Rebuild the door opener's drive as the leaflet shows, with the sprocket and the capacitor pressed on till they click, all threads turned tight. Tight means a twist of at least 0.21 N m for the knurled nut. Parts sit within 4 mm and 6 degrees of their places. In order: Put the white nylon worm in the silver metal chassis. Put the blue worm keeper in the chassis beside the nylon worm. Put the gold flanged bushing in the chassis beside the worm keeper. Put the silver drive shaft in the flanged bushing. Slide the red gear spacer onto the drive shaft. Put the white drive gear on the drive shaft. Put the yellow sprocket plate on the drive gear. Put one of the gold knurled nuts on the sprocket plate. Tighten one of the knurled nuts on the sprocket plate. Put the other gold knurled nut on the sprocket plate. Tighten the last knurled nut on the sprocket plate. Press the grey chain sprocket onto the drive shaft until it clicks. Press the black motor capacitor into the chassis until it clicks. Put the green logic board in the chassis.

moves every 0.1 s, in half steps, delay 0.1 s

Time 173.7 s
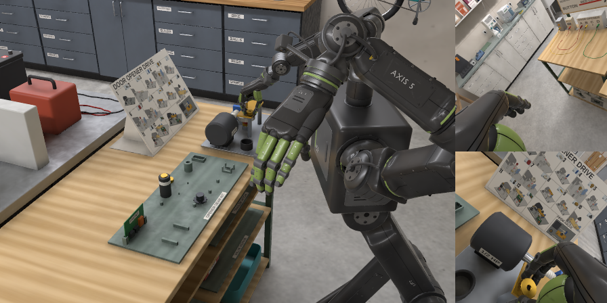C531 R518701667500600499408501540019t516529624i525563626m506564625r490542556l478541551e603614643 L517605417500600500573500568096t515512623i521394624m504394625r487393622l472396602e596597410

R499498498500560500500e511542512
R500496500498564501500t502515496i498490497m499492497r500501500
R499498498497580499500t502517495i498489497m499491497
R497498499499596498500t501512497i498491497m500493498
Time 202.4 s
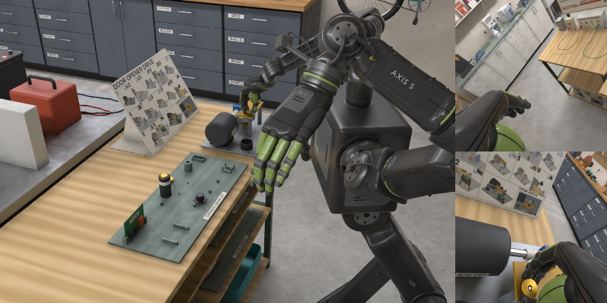C531 R517702667500600500445500583019t515530624i525562624m506565625r490543556l478542551e599617646 L518605417500600500573500568096t515512623i521394624m504394625r487393622l472396602e596597410

R498498501499554498500
R501498502499554498500
R501498502499554498500
R500498500499552498500
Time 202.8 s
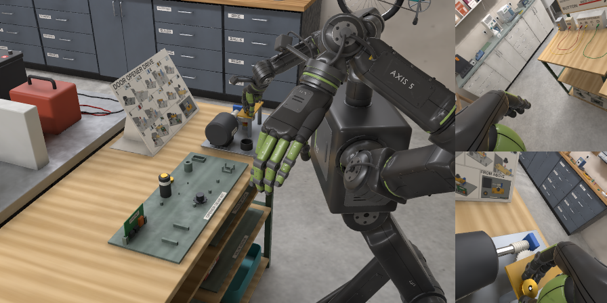C531 R517702667500600500482500598019t514530624i525562624m506565625r489543556l478542551e592621650 L517605417500600500574500568096t515512623i521394624m504394625r487393622l472396602e596597410

R502498499499544498500
R502498499499534498500
R502498499499520498500
Rt504531487i497488496
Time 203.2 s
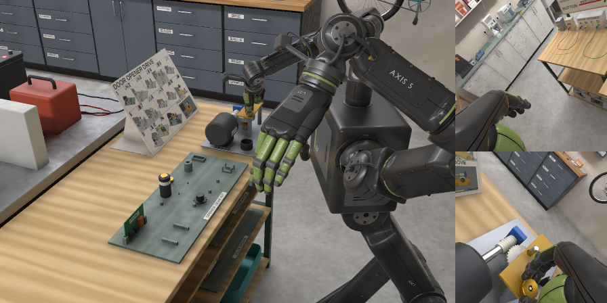C531 R517701667500600500511500599018t513530624i524562624m506565625r489543556l478542551e585626654 L517605417500600500574500568096t515512623i521394624m504394625r487393622l472396602e596597410

hold
hold
R503498498500498500500t502523492i498491497m500487495
R502498499500496500500t500507498i500497499m500496499
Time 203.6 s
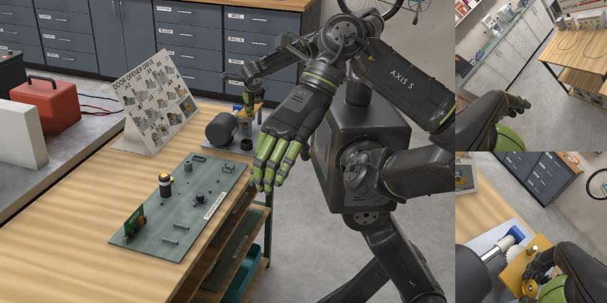C531 R517701667500600500513500599019t514530624i524562624m506565625r489543556l478542551e584627654 L517605417500600500574500568096t515512623i521394624m504394625r487393622l472396602e596597410

R502498499500484500500t500499500i500501500m500501500
R502498499500470500500t499497500i500503500m500503500
R502498499500452500500t499495500i500506500m500506500
R501498497501434502500t500494500i500508500m500506500r500498504l500500503
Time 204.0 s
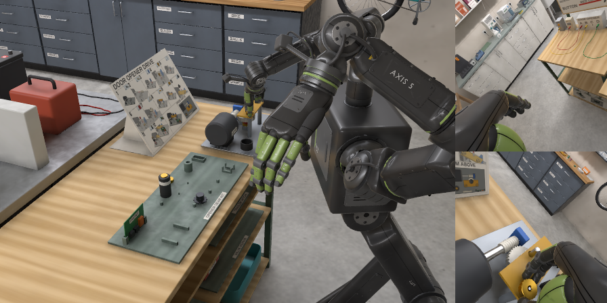C531 R517701667500600500498500600025t514527624i524565625m506568625r489543556l478542551e587625653 L517605417500600500574500568096t515512623i521394624m504394625r487393622l472396602e596597410

R501498497503416501500t501496500i499505501m500502500r500499504l501498505
R499498498503404501500t501499500r500499507l500499503
R500498500501402502500l501498504
R500496500501406502500r500499504l501499504
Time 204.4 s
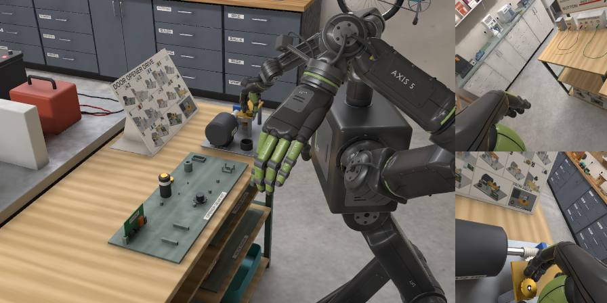C531 R518702667501600500439500579034t515522624i524571626m506571625r490541562l478540555e597616647 L518605417500600500574500568096t515512623i521394624m504394625r487393622l472396602e596597410

R498496501502432503500r500500502l501499503
R496496501502464503500r500500502l500500502e483468490
R497498499501482502500
R499498498500488500500e482480495
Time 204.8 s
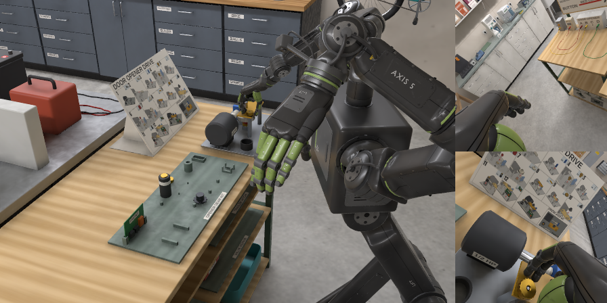C531 R518702667500600501411500546033t515523624i523571626m506571625r490541566l478539559e595605642 L518605417500600500574500568096t515512623i521394624m504394625r487393622l472396602e596597410

R498498501500488500500e478480496
R498498501500488500500e457462491
R500498500501488502500e416436480
R497498499501488502500e385430474
